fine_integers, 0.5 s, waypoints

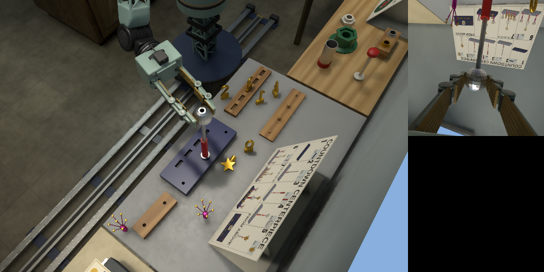R 641 -806 308, 96 -25 -10, 25 97 -1, 54. Base. Camera 980 -1179 1077, -32 36 -87, 79 61 -4
64065,-80611,30841,2106,16645,-1997,5408,0,0,0

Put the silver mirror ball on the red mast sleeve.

64013,-80564,24387,2105,16652,-1997,4444,2,-5,-1
